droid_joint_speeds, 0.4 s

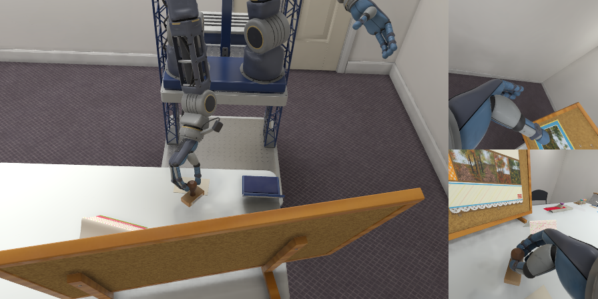R joints 1 34 12 125 41 -37 29, 744 -83 103, 52 36 -77, 58 -82 0, 20, tips 13 24 104, 18 57 106, 3 55 105, -11 50 102. L joints 42 -17 2 129 91 20 8, 589 330 455, 95 -29 -13, -21 -88 42, 81, tips 13 10 103, 18 -89 104, 3 -89 105, -11 -90 102. Torso joints 462. Camera 1388 -16 904, -69 2 -72, -1 100 3

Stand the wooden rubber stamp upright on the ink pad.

[-0.34, -0.14, 0.10, 0.28, 0.39, -0.25, 0.02, 0.94, 0.000, 0.000, 0.000, 0.000, 0.000, 0.000, 0.000, 0.000, 0.000, 0.000, 0.000, 0.000, 0.00, 0.00, 0.00, 0.00, 0.00, 0.00, 0.00, 0.00, 0.000, 0.000, 0.000, 0.000, 0.000, 0.000, 0.000, 0.000, 0.000, 0.000, 0.000, 0.000, 0.000]
